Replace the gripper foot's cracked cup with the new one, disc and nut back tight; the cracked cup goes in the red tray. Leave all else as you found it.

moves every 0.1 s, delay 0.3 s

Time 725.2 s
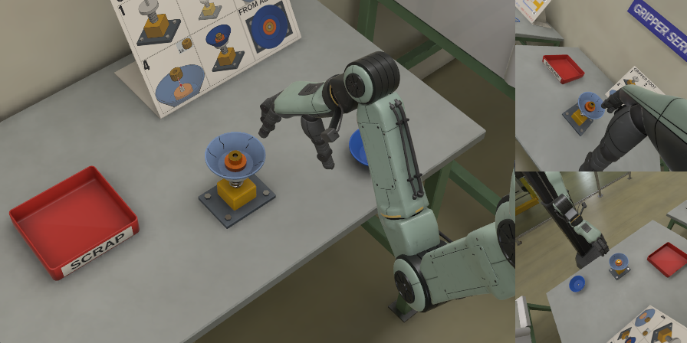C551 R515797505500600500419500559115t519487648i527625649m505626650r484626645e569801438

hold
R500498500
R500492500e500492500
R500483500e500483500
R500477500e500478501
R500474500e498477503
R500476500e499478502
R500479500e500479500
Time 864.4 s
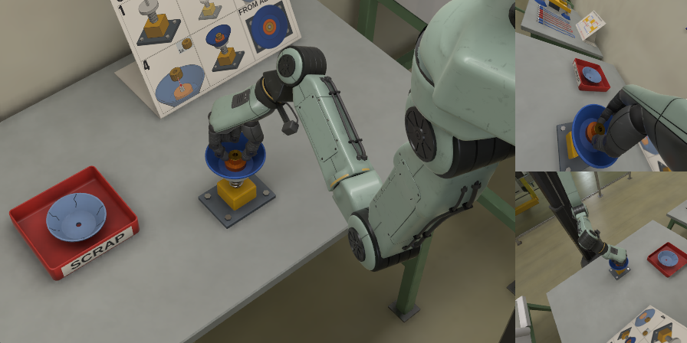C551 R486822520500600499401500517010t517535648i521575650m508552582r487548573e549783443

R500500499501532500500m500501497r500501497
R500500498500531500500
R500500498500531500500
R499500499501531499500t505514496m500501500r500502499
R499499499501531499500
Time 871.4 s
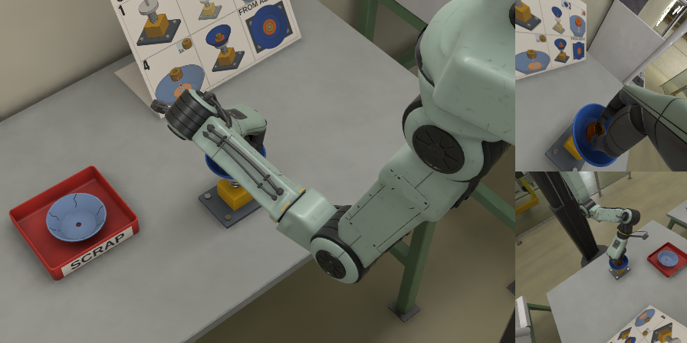C551 R486821520500600500569500572011t518535648i521577650m508554576r487551567e533781440

R500500500501462501500t500495500i500504500
R499500500501464501500t500497500
R499500500501467501500m500499503r500499502
R500500500500468501500i499501500m500499507r500499506
R501499500500469501500m500500507r500497508
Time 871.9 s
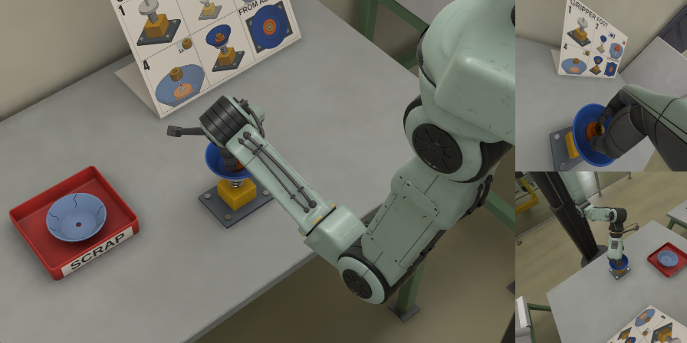C551 R486821520501600499513501599017t519531648i521580650m508554576r487551567e546785432

R501500500500470501500m500500507r500498508
R500500500500470501500m500500503r500499506
R500500501500470501500m500500503r500500504
R500500501500470500500m499500503
R500500500500469500500
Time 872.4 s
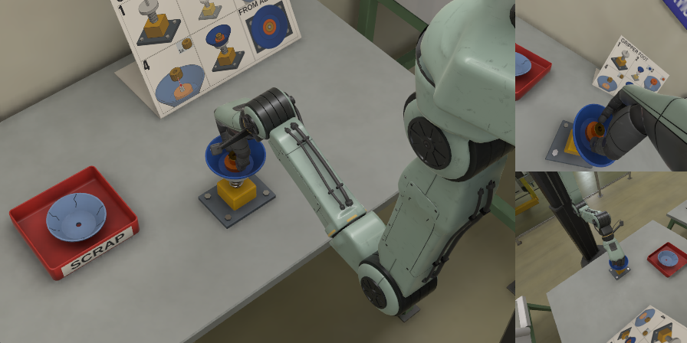C551 R486821520501600500453501589019t519530648i520583650m508553583r487548576e553786428

R500500500499468501500m500500503
R500500500499466500500m500500502
R500500501499465500500t501502501i500496500m500500502
R500500501499464500500t500504501i500494500
R500500500499463500500
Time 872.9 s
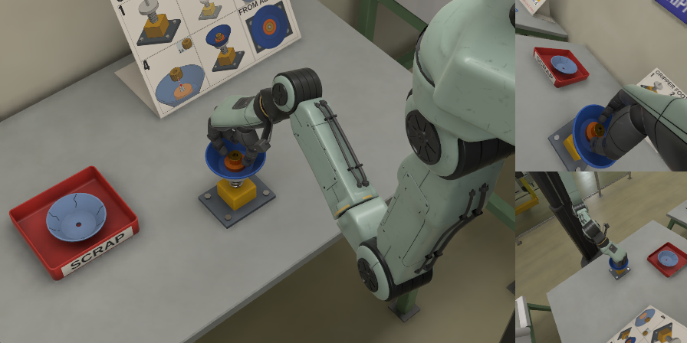C551 R486821520500600500412500547018t519530648i520583650m508553588r487548579e551785435

R500499500499462500500t500506500i500494500
R500499500499462499500t500501499i501494500
R500500500499462499500t500504499i500496499
Rt501512497i502489497m500500497r500500498
R500500500499512499500t502520495i503483494m500499496r500500496
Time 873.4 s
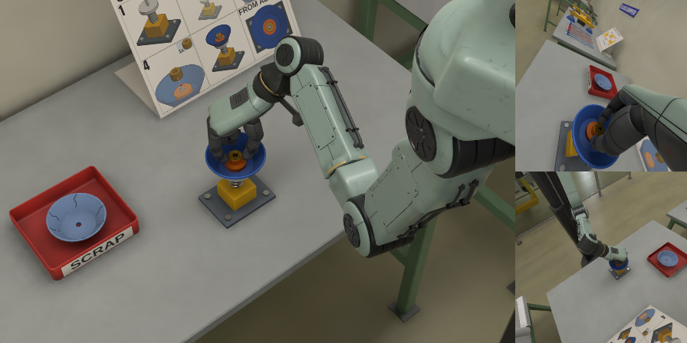C551 R486821520499600501402500479012t519533649i520577650m508552590r487548579e546780452

R501499500500537499500t501522493i503481493m500500496
R501499499500544500500t502523493i503480493m500500496r500500496
R500500499500543500500m500500496r500500497
R500499500500541500500t504521494m500500496r500500497
R500499500501538500500m500500496r500501497
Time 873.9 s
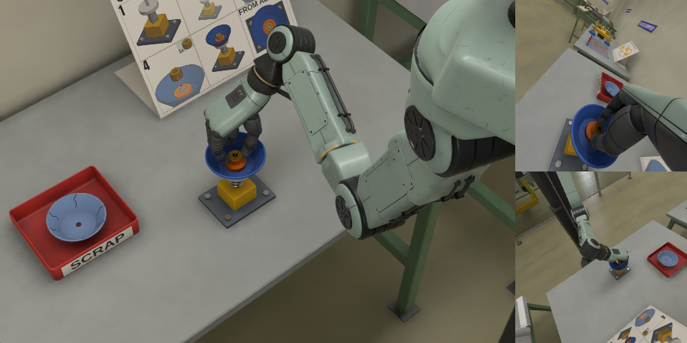C551 R486821520501600500404501472009t519535649i521575650m508552586r487548576e545779455

R500499499501535500500
R500499499501533500500m500500496r500501497
R500499499501533500500
R500499499501532500500t505521494m500501497r500501497
R500499499500531500500
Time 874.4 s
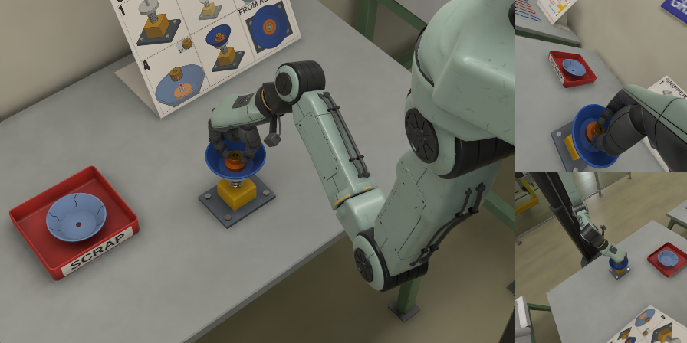C551 R486821520500600499411501545009t518536649i521576650m508553580r487549571e551785436

R500499499500531500500
R500499499501531499500r500501499
R500499499501531499500
R499499499500531499500
R499499499500533499500
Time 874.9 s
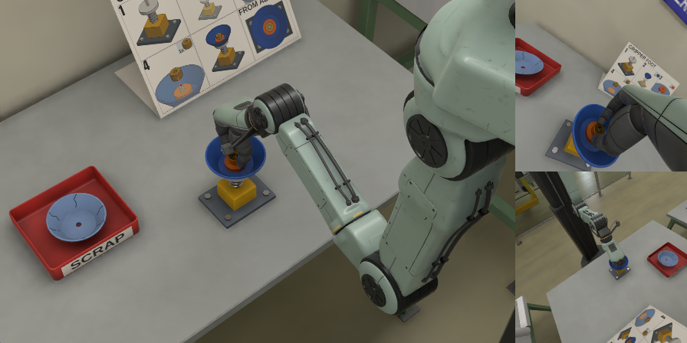C551 R486821520499600499453500588009t518536649i521576650m508554576r487551568e553786428

R500499500500535500500t507521494
R500499500500537500500
R500499499500540499500
R500499499500540499500t507515496i501486496
R500499499499536499500t503504499i500496499
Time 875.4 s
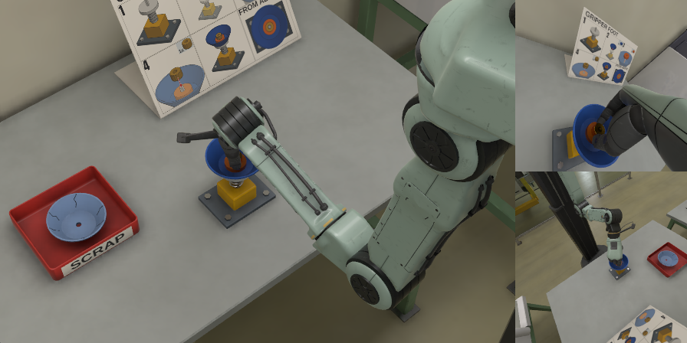C551 R486822520499600500512500599009t516536648i521576650m508554576r487551567e547785431

R500499499499529499500t503499500i499500500
R499498499499516499500i500501500
R499499500499505499500t503499501
Rt501499500i500500499
Rt501496500i500502499
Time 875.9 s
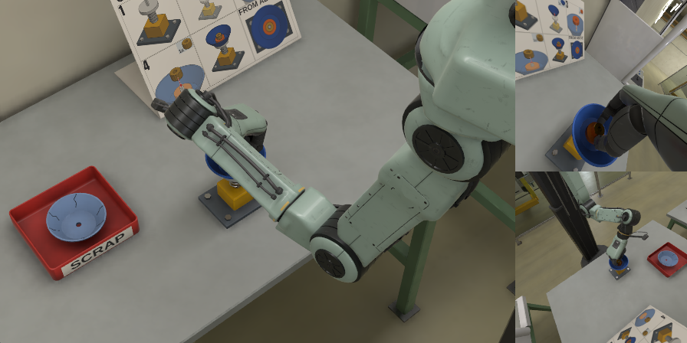C551 R486821520499600501571500570011t513535648i521577650m508554576r487551567e533780441

Rt502494500i499505500m500499504r500498504
Rt503496500i499506500m500500507r500497507
Rt502499500i499502500m500500507r500498509
R500499500t502498500i499502500m500500507r500499507
R500497500500499500500m500499506r500500505
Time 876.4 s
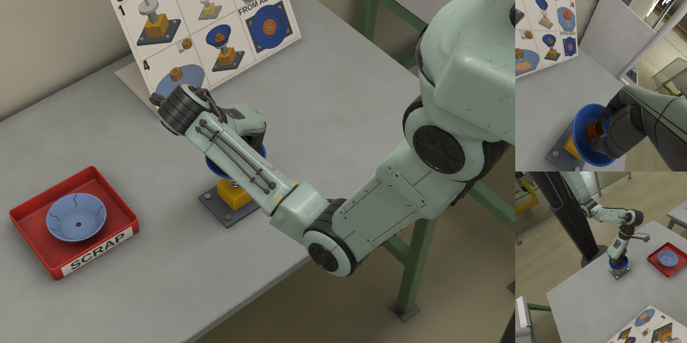C551 R486821520500600500574500567016t516531648i521580650m508553577r487551568e531780442

R500493500500498500500r500500503
R500489499500497500500m500500503
R501481499500495500500t501496500i500503500r500500501
R503472497500491500500t501493500i500507500
R508472490500487500500t500490500i500510500
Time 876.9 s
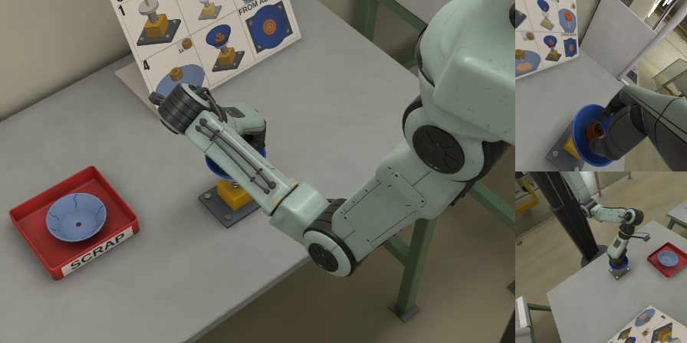C551 R486820520500600500573500568021t519528649i520585650m508552588r487548579e531780442

R515478481500485500500t500489500i500511500
R520482475500484500500t500488500i500511500
R521483473500483500500t500489500i500511500
R519485476500484499500t500491500i500509500
R516487479500487499500t500494500
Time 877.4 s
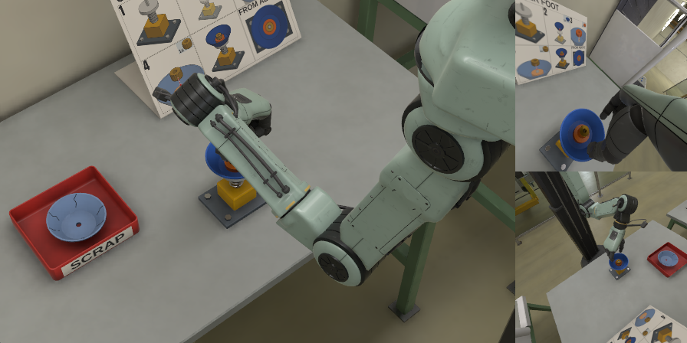C551 R489807516500600500559500581037t519518649i520595650m508552589r487548579e537782437

R512491485499490500500
R507495491499494500500
R504498496
R501499498500499499500
hold
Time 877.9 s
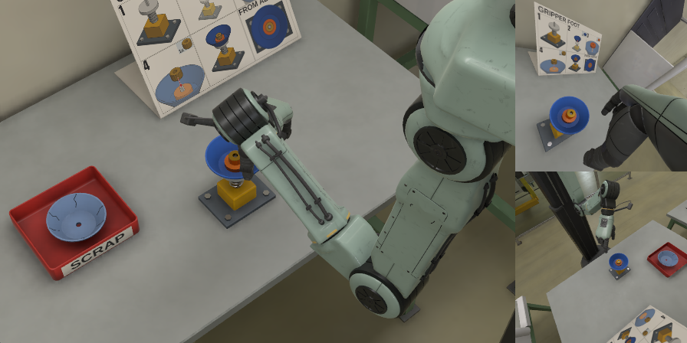C551 R498799503500600500535500594056t520505649i520608650m508552589r487548579e550786426

hold
hold
hold
hold
hold
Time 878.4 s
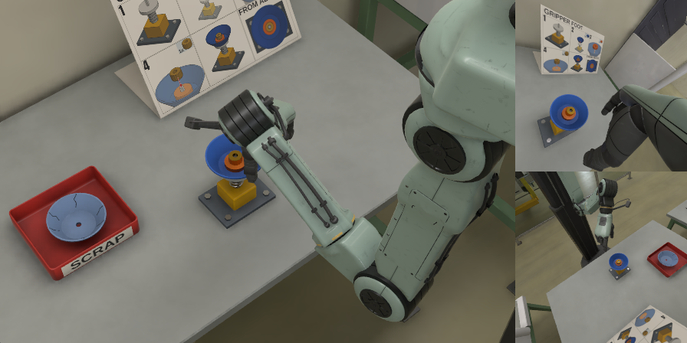C551 R499798502500600500533500595056t520505649i520608650m508552589r487548579e551786425

hold
hold
hold
hold
hold
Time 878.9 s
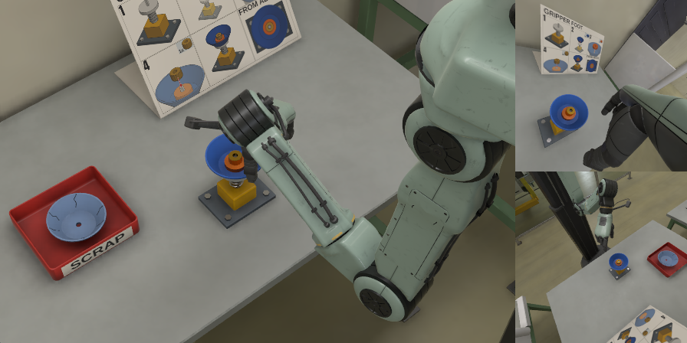C551 R499798502500600500533500595056t520505649i520608650m508552589r487548579e551786425

hold
hold
hold
hold
hold
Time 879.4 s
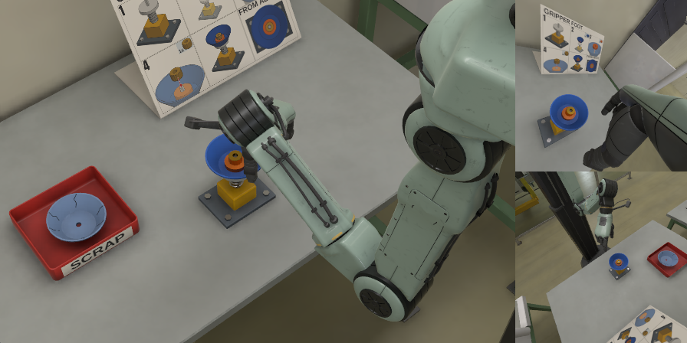C551 R499798502500600500533500594056t520505649i520608650m508552589r487548579e551786425

done
